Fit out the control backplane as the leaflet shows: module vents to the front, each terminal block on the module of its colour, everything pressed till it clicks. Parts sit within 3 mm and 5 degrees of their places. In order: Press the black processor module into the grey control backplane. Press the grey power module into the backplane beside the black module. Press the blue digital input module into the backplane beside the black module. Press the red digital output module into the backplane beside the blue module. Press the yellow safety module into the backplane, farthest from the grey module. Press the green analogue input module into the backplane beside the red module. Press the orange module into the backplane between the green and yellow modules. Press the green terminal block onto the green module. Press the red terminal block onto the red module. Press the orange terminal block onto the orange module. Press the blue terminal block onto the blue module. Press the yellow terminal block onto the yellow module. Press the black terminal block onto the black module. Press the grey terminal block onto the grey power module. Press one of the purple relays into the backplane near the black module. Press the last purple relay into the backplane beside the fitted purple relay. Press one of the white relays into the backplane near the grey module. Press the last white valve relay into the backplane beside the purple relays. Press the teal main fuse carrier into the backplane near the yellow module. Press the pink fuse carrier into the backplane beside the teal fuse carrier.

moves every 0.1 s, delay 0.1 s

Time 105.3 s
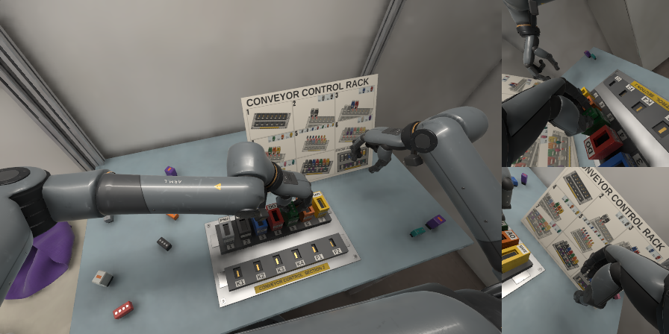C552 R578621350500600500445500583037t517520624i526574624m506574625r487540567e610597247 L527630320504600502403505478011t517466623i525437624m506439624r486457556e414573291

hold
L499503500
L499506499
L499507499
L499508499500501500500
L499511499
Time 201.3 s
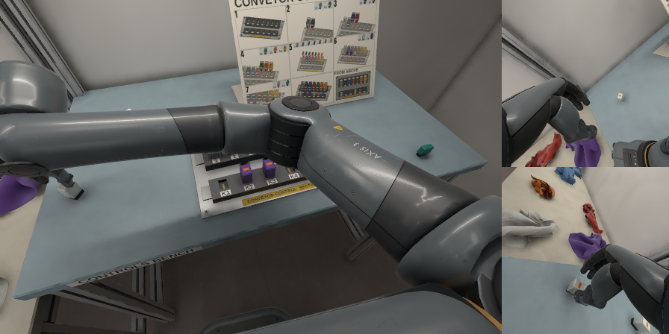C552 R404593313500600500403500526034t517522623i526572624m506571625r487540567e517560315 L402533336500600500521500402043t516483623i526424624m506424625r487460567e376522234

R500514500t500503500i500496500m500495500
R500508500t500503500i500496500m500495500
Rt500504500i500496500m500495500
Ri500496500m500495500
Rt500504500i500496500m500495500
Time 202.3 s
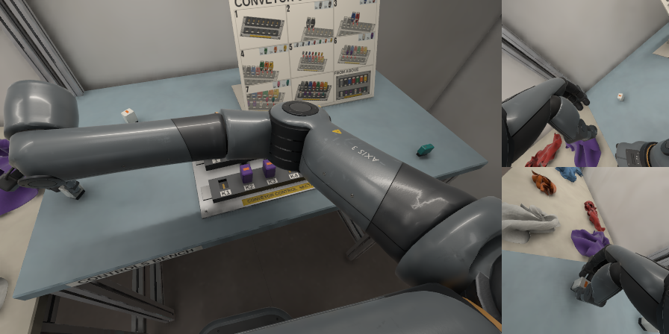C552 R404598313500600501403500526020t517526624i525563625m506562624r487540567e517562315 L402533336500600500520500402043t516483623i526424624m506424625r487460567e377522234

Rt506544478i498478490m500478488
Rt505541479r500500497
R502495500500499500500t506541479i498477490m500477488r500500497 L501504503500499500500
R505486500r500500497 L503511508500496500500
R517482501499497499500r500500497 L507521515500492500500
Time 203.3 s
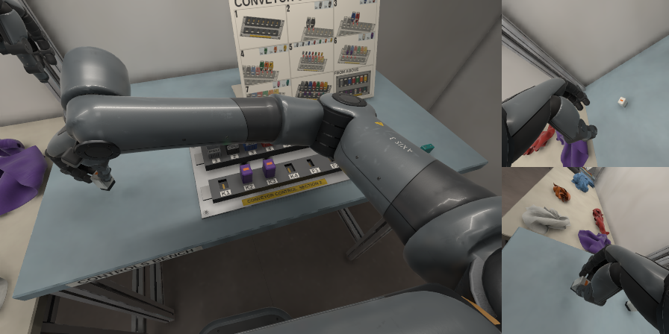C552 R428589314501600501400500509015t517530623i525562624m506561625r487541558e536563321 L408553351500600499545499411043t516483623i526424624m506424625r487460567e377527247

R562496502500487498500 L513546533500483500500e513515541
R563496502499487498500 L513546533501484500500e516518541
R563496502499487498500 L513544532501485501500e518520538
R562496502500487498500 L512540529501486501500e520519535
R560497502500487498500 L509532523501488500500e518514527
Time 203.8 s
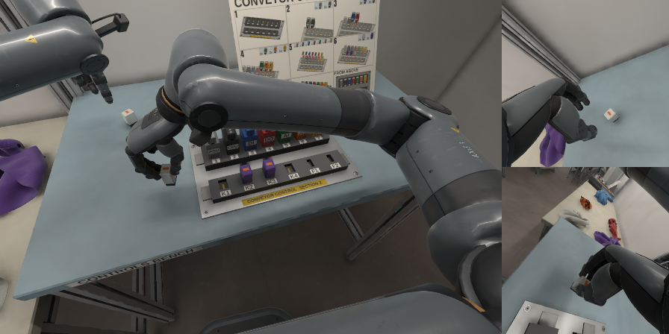C552 R461587315501600502401502486015t517530623i525562624m506561625r487542557e567564321 L415578369500600499569500428043t516483623i526424624m506424625r487460567e384537269

R556500502500488498500 L506523515500491500500
R543504501499491498500 L503512509500495500500
R526509500499494498500
R512509500 L499501500501500500500
R504505500500499499500
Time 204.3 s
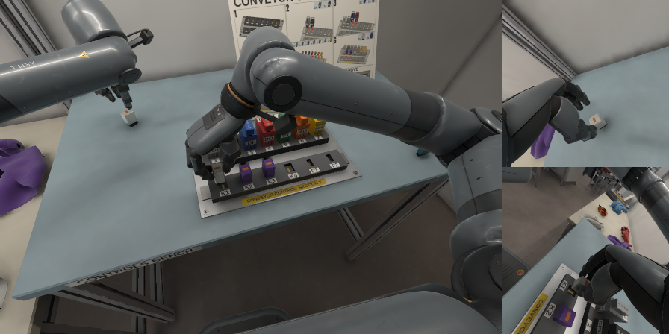C552 R483589317503600502405503470015t517530623i525562624m506561625r487542557e589564312 L417586375500600499577500436043t516483623i526424624m506424625r487460567e391542279

hold
hold
hold
hold
R501502500500499501500 L500506500t500498500i500502500m500503500
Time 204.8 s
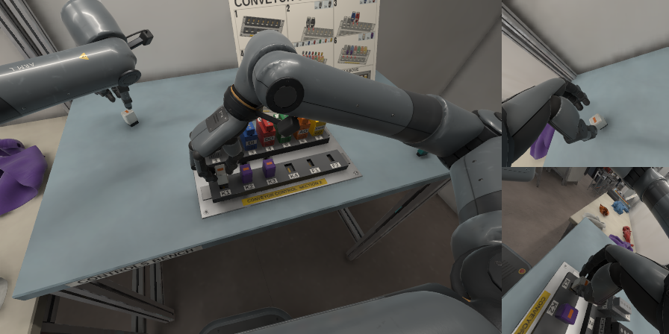C552 R484590317503600502405504469015t517530623i525562624m506561625r487542557e590565312 L417587375500600500577500436043t516483623i526424624m506424625r487460567e391542278

R501504500500497501500 L500513500t500495500i500504500m500505500
R501505500500498501500 L501518500i500504500m500505500
R501505500 L501519499t500496500i500504500m500505500
R500504500 L500516499t500497500i500504500m500505500
R500504500 L501510500t500497500i500504500m500505500
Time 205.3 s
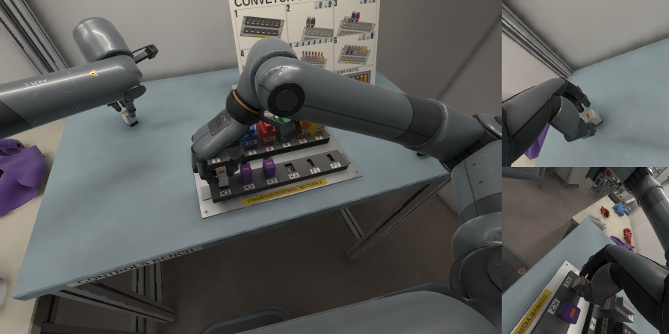C552 R484592317501600502406502467015t517530623i525562624m506561625r487542557e591566311 L417595375500600500577500436031t516478623i526430624m506431625r487460567e391545278

L501505500t500497500i500504500m500505500
Lt500496500i500504500m500505500
L500500500i500504500m500506500
Lt500496500i500504500m500506500
Lt500501500i500504500m500501499
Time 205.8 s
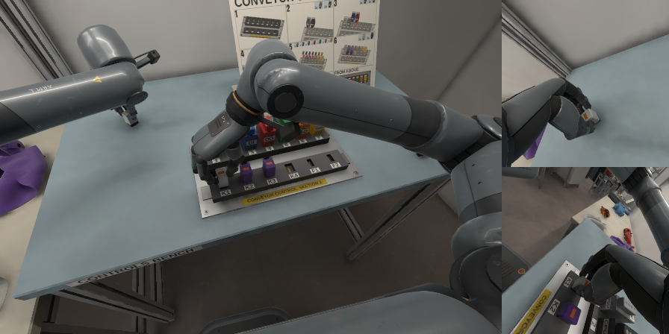C552 R484592317501600502406502467015t517530623i525562624m506561625r487542557e591566311 L417596375500600500577500436021t517474623i525435624m506438625r487460567e391546279

Rm500476486r500501499 Li500504500
Li500504500m500499499
Lt502482496i500506498m500509497r500500499
Lt504465488i499513495m500517493r500500497
Lt506455478i498520491m500522489
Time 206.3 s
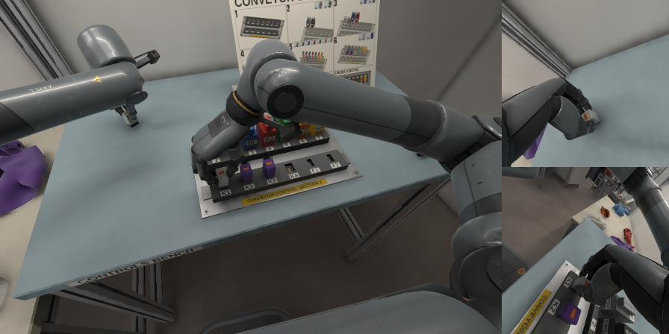C552 R484592317501600502406502467015t517530623i525562624m506561624r486543556e591566311 L417596375500600500577500436017t517473623i525439625m506440624r487460566e391546279

R501502500 Lt506458479r500500497
R501504500 L500496500t506458478i498522490m500523487r500500497
R501507500500499500500 L500492500t506458479m500524487r500500497
R502509500 L500489501r500500497
R502511500 L500488501
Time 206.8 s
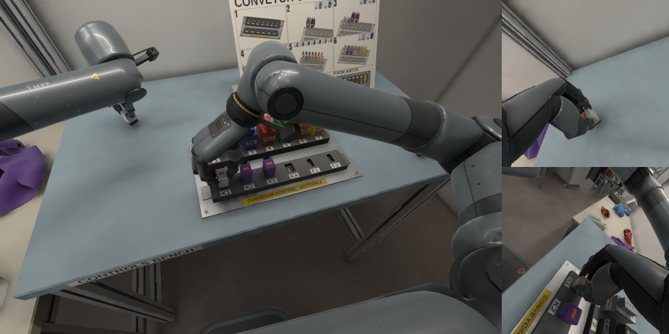C552 R484593317501600503406502466015t517530623i525562624m506561624r486543556e591567311 L417594375500600500577500436015t516471623i525439624m506439625r487460561e391545279

R501512500 L500490501r500499497
R501513501499500500500 L500493501
R502511500i498478491m500478489
Lr500499499
hold
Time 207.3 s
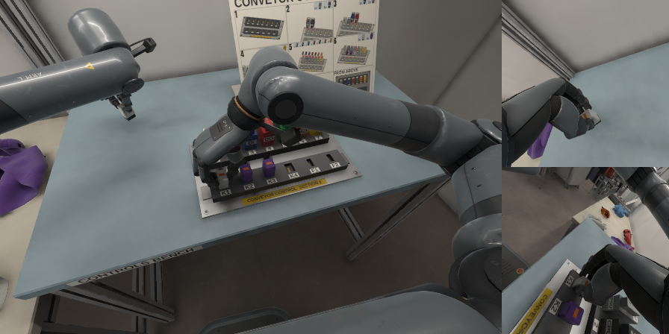C552 R484594317500600503406501466015t517530623i525562624m506561624r486543556e591568310 L417590375500600500577500436015t516471623i525439624m506439625r487458557e391544279

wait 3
L500500502
hold
hold
L501501501
hold
R502510499t504533486i499483494m500483492 L500499501
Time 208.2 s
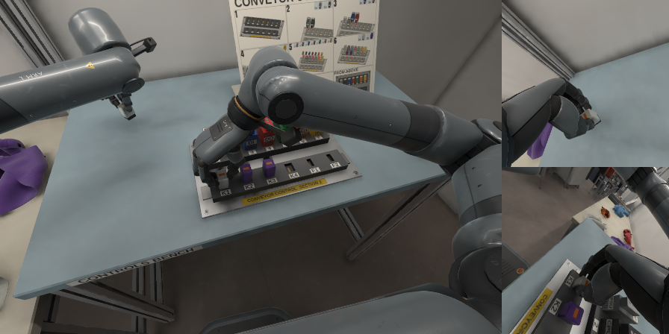C552 R484594317500600503406501466015t517530623i525562624m506561624r486543556e591568310 L417590375500600500577500436015t516471623i525439624m506439625r487458557e391544279

R501505500t501512497i500494498m500494498 L500491501
R500500500t500499500i500501500m500501500 L501480501500501500500e500489499
R500498500t500499500i500501500 L506467499500504500500e500483498
R500496499t500499500i500501500m500501500 L513458495500508500500
R501488499t500499500i500502500m500502500 L527461488499515500500
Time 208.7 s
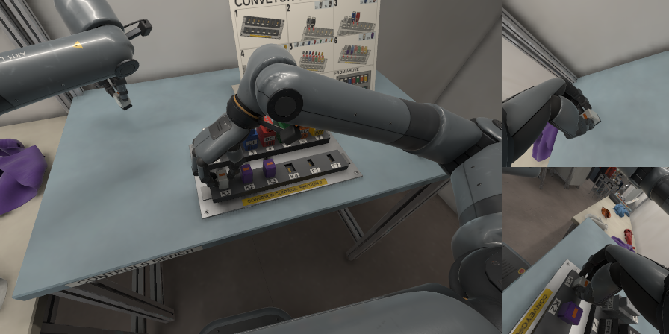C552 R484594316501600502406501466020t517527623i525564625m506563625r486543556e591567310 L419579375500600500574500433015t516471623i525439624m506439625r487458557e391540278

R504480501500501500500t500496500i501505500m500506500r500499502 L538470483499522500500
R519481509500507500500t500492500i501509500m500510500r500499505 L544484481499526500500
R535485517500514500500t500494500i501507500m500508500r500499505 L546495481499528500500
R547490522500518500500r500499505 L547500481499528499500e496498495
R552494524500520500500r500499505 L548500480499528499500
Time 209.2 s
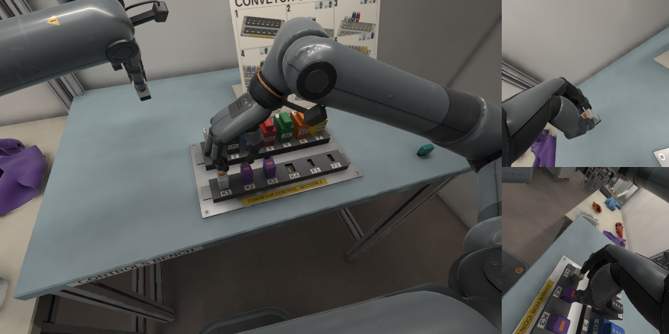C552 R498585323501600502401501483036t517520623i526573625m506573625r487541562e603561302 L443569364499600499533499406015t516471623i525439624m506439625r487458557e389535275

R552496524500521500500r500499505 L548500480500528499500
R552497523500521500500 L546501480500528499500
R553497523499521499500 L546500480499528500500
R553497520499520499500 L545500481499527500500
R543497514500516500500e512461459 L537500485499522499500e506500507
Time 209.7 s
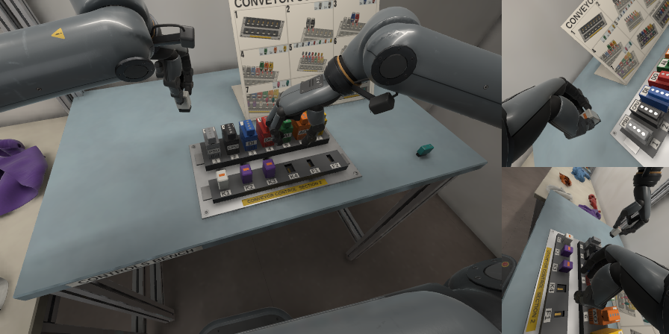C552 R524583335501600501402501520037t517520623i526573625m506573625r487540567e618549282 L467569354498600499486499401015t516471623i525439624m506439625r487458557e390536276

R532498508500512499500e508486472 L528500488500517499500e505499505
R527498506500511499500e508517482 L523500490500515499500
R531498508500512500500e508532484 L526501490499516500500
R543498509500516500500e509535477 L535500486499520500500
R555498509500521499500 L544499482500525500500
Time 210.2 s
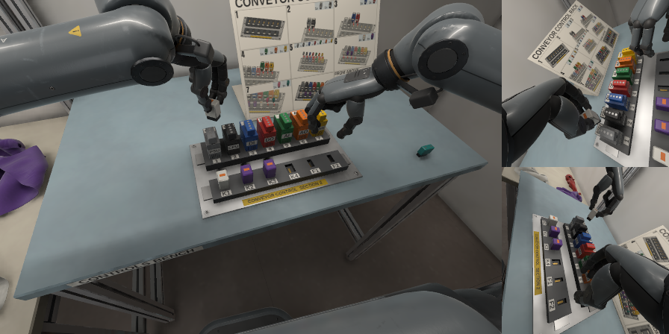C552 R546582341500600501412500547037t517520623i526573625m506573625r487540567e625551264 L485569347498600498449498414015t516471623i525439624m506439625r487458557e395536281

R560497507500523499500e503538472 L546499480500527500500t507459479m500525486r500499499
R560496506500523500500 L546500480500528499500
R558497505499522500500 L546501481500528499500
R559497504499522499500 L546503481500528500500
R559497503500523499500 L544514481500526500500
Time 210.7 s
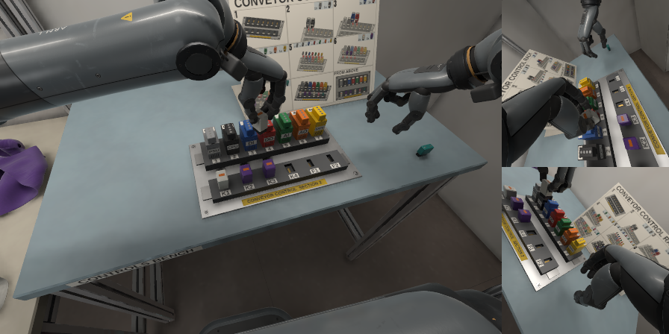C552 R575580344500600500436500577037t517520623i526573625m506573625r487540567e625565252 L508570337498600500415498447015t517471623i525439624m506440625r486457556e404538290

R558497502500522500500 L539526483500523500500
R552497501499520500500e499505487 L526537488500516500500
R544497500499517500500e500501489 L514540494499509499500
R532498500500513499500 L505532497
R521499500500509499500 L500521499500501500500
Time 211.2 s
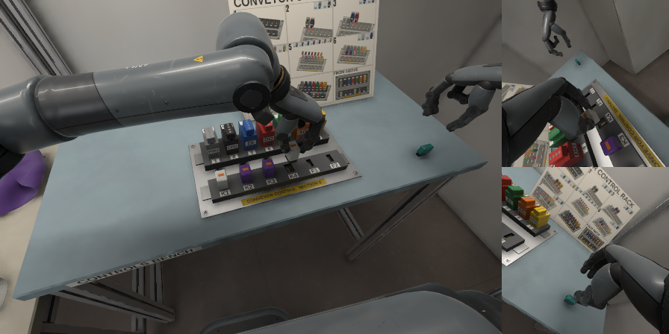C552 R603578345499600500468500595037t517520623i526573625m506573625r487540567e624569244 L523586330497600499403497477015t517471623i525439624m506440625r486457556e416546297

R510500500 L499510500
hold
hold
hold
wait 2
L500499499
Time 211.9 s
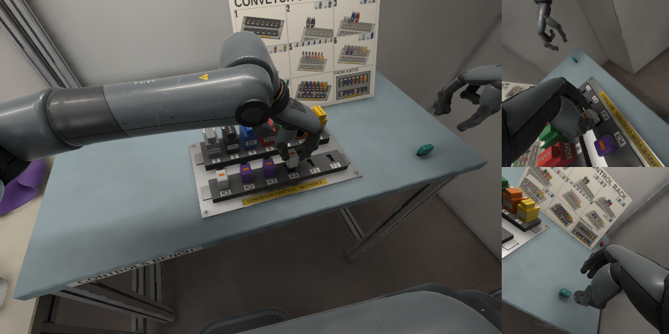C552 R607578345500600500473500596037t517520623i526573625m506573625r487540567e624569243 L523590330497600500403497477015t517471623i525439624m506440625r486457556e416549297

hold
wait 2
L500501499
L500502499501501500500
L500504499
L500504499
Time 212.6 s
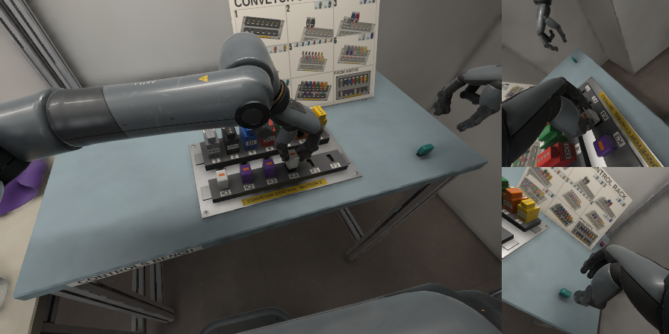C552 R606578345500600500473500596037t517520623i526573625m506573625r487540567e624569243 L523590330497600501403497477015t517471623i525439624m506440625r486457556e416550297

L500504499
L500504499
L500504499
hold
L500502500
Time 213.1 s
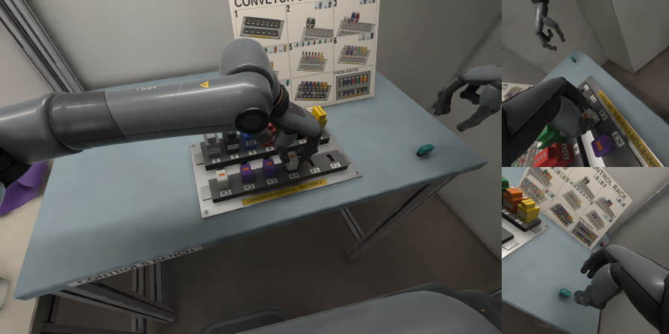C552 R606578345500600500473500596037t517520623i526573625m506573625r487540567e624569243 L524592330497600501403497477015t517471623i525439624m506440625r486457556e416550297

hold
hold
L500505500
L500508500499500500500
L500510499
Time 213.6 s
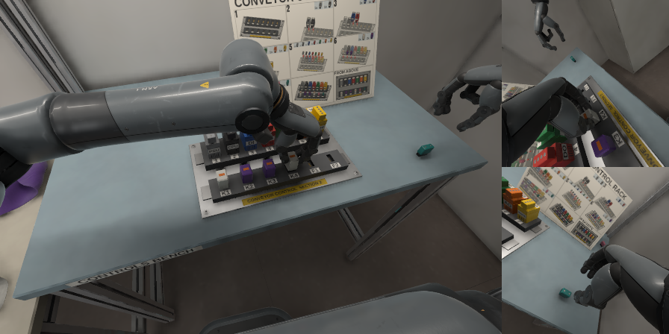C552 R606578345500600500473500596037t517520623i526573625m506573625r487540567e624569243 L524592330497600501403498477015t517471623i525439624m506440624r486457556e416551297

L500512499e498502499
L500514500
L500513500
L499512499t506457478i498521491m500522488
hold
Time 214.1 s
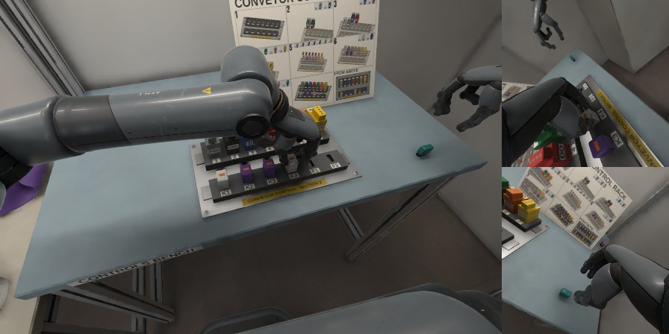C552 R607578345500600500473500596037t517520623i526573625m506573625r487540567e624569243 L524594330497600501403498477015t517471623i525439624m506440624r486457556e416551297

hold
R501507501t500502500i500499500m500499500 L500506499t503477492i499511496m500512495
R501515501t500507499i500496499m500496499r500500499 L500500499t501500500i500501500m500501500
R501522501t500502500i500499500m500498500r500499500 L500498500t500501500i500499500m500499500
R500524500t500499500m500501500 L500495499t500501500i500499500m500499500
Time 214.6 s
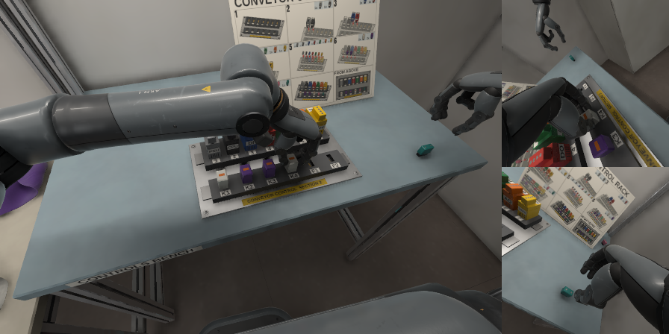C552 R607582345500600500473500596031t517524623i526571624m506571624r487540566e624570242 L524594330497600500403497477018t517473623i525438625m506439625r486457556e416550296

R499520499m500501501r500500501 L498487499t500501500i500498500m500498500
R499514499m500501500 L494479500t500501499i500498499m500498499
R500508499 L477477503t500506500i501491500m500490499r500502504
L459478505t500510500i501486500m500486500r500503506
L445481506i501489500r500502507
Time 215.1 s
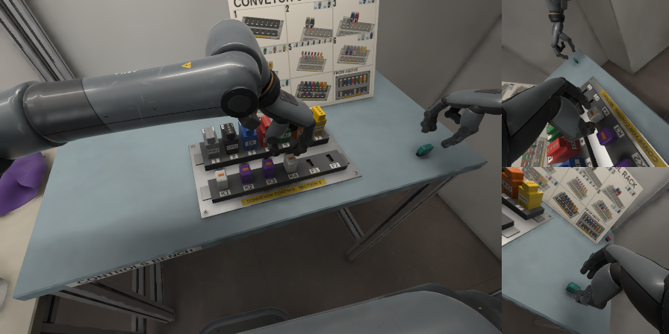C552 R606591345500600500473500596034t517521623i526572625m506572625r487540567e622574239 L517585330497600500403497477030t517477623i526431624m506432624r487458558e412548295

L440484507500500499500t500504500r500501506e460494472
L438486507i500499500r500500504
R500500500 L439487507499500500500
L439487507r500500501
L438486508r500500501
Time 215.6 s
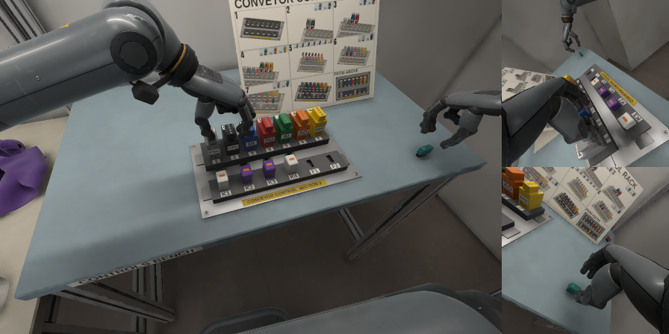C552 R606591345500600500473500596034t517521623i526572625m506572625r487540567e622574239 L485577334499600501403499477044t517483623i526423624m506423625r487460566e392546280

L438486508
L440486507499500500500
L444487506e486491475
L449489506
L462491505
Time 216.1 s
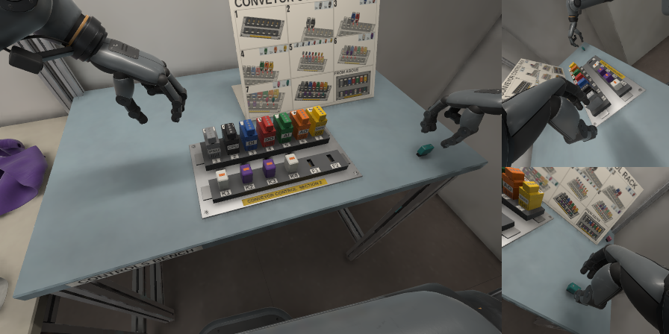C552 R606590345500600500473500596034t517521623i526572625m506572625r487540567e623573239 L453568338500600501403500477044t517483623i526423624m506423625r487460567e381542265

L475494503
L487498502
hold
hold
hold
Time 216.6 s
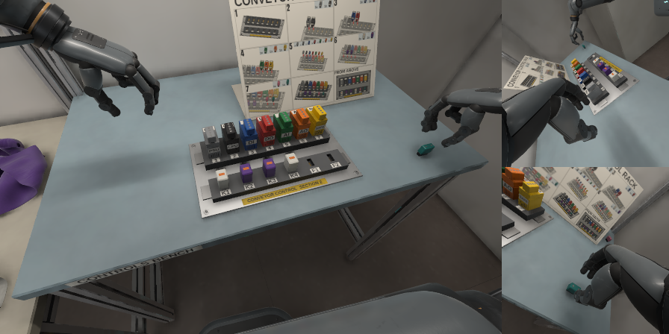C552 R606590345500600500473500596034t517521623i526572625m506572625r487540567e623573239 L444566339500600500403500477044t517483623i526423624m506423625r487460567e379541261

R500507500t500502500i500497500m500497500
R500514500t500504500i500495500m500495500e499500495
R501519500m500495500
R501520499t500503500i500495500m500495500
R500516499t500503500i500495500m500495500
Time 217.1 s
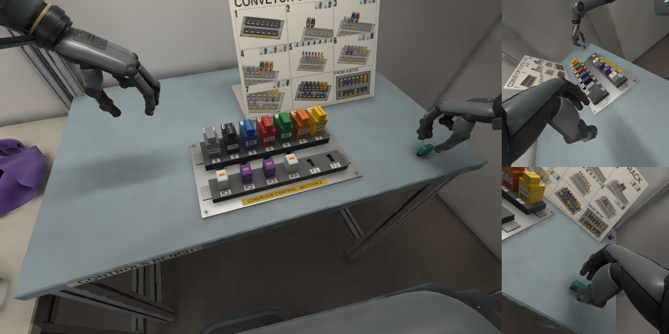C552 R607597345500600500473500596026t517525623i525567625m506567625r487540567e622574238 L444566339500600500403500477044t517483623i526423624m506423625r487460567e379541261

R500511500i500495500m500495500
R500505500t500503500i500495500m500495500
Rt500503500i500495500m500495500
R500500500t500503500i500495500m500495500
Rt500504500i499495500m500495500
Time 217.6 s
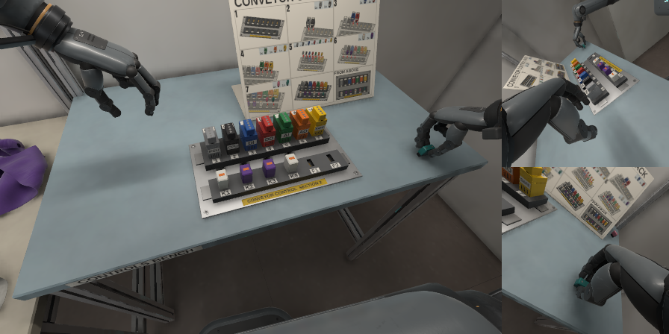C552 R607601345500600500473500596014t517529623i525559625m506559625r487540567e622576236 L444566339500600500403500477044t517483623i526423624m506423625r487460567e379541261

Rt500499500i499494500m500495500
Rt500508498i500496498m500496498r500500499
Rt503525491i499489495m500489494r500500497
Rt505541481i499483491m500484490
Rt506542478i498479489m500481488r500500497
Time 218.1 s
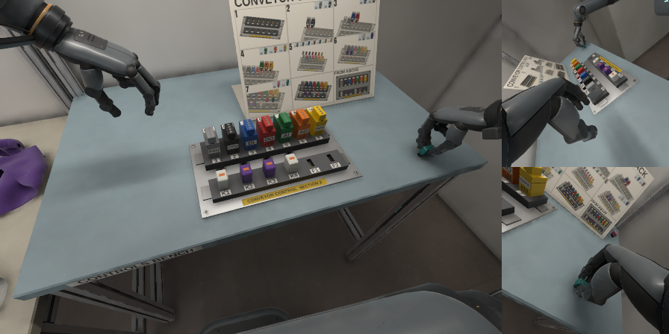C552 R607601345500600500473500596009t517531623i524556624m506556624r487540565e622576236 L444566339500600500403500477044t517483623i526423624m506423625r487460567e379541261

Ri498477489m500479488r500500497
R499498500r500500497
R498490500500498500500t506540479r500500497
R494482502500495500500i498476488m500478487r500500497
R484482506499487500500
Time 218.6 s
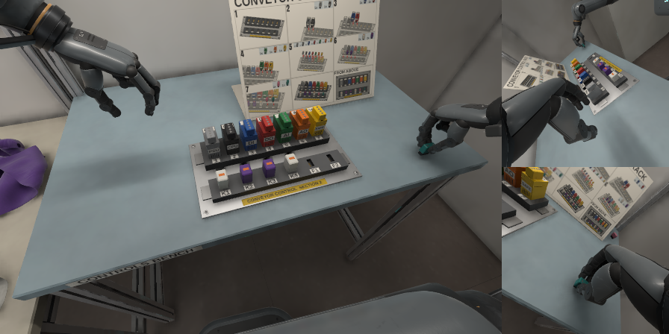C552 R606598345500600500471500596007t517533622i524557625m506556625r487540561e622575237 L444566339500600500403500477044t517483623i526423624m506423625r487460567e379541261

R474487510499478500500r500501497
R468492513499473499500 L500500500
R466495513500471499500
R465496510500471500500r500501499
R464495506500471500500
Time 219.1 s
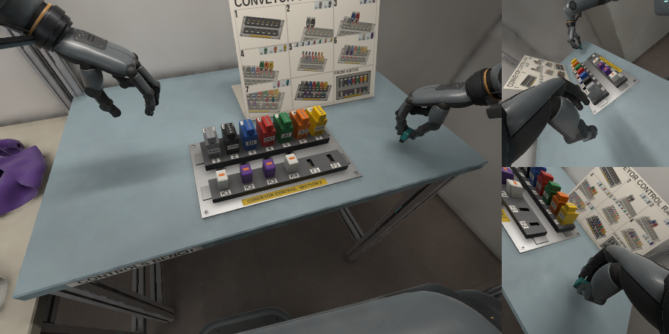C552 R591593350502600499432502573007t517533622i524557625m506556625r487541557e624570250 L444566339500600500403500477044t517483623i526423624m506423625r487460567e379541261

R462495501500471500500
R461496496500470500500
R460496490500470500500
R459496485500471500500
R457497480500471500500e496494519
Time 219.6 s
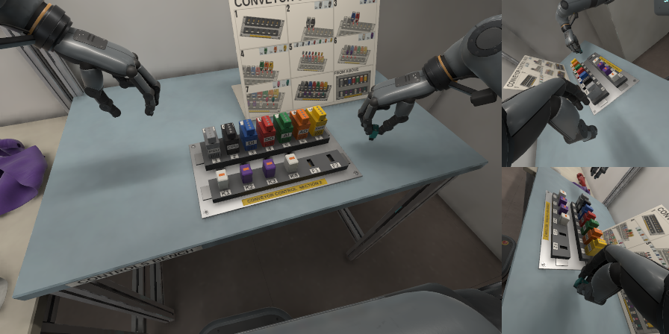C552 R569590349503600501403502525007t517533622i524557625m506556625r487542557e623564264 L444566339500600500403500477044t517483623i526423624m506423625r487460567e379541261

R457497477500471499500
R460499478500473500500
R464502480499476500500
R475507486499483500500
R486510492500491501500
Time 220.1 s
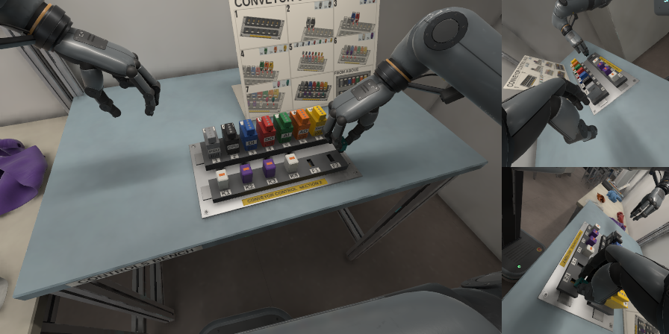C552 R548590337503600502403504476007t517533622i524557625m506556625r487542557e620563276 L444566339500600500403500477044t517483623i526423624m506423625r487460567e379541261

R494507497500496501500
hold
R500500500
hold
hold
R501503500500500501500
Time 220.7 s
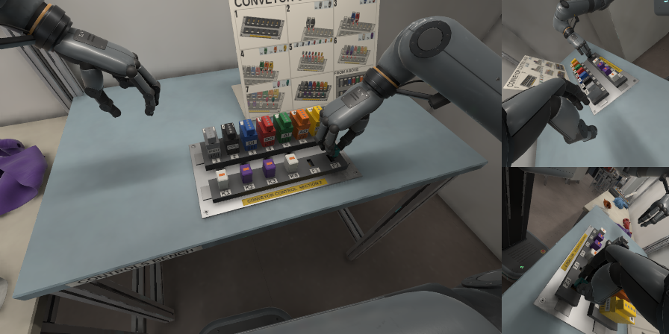C552 R546592336503600502405503470007t517533622i524557625m506556625r487542557e619564278 L444566339500600500403500477044t517483623i526423624m506423625r487460567e379541261

R502505501499499502500
R502505501
R501505500
R500505499
R500504499
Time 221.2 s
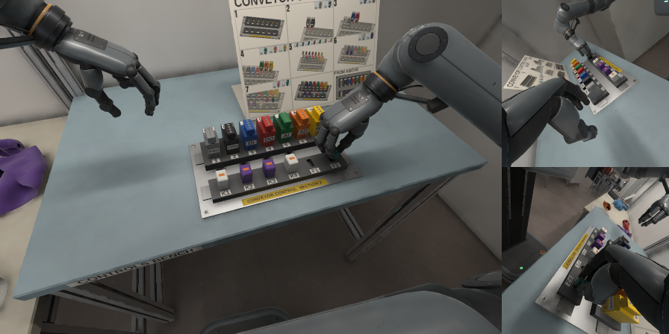C552 R546595336501600502405501469007t517533622i524557625m506556625r487542557e619566277 L444566339500600500403500477044t517483623i526423624m506423625r487460567e379541261

hold
hold
R501504500500497501500
R500505500500496502500
R500505500499502502500
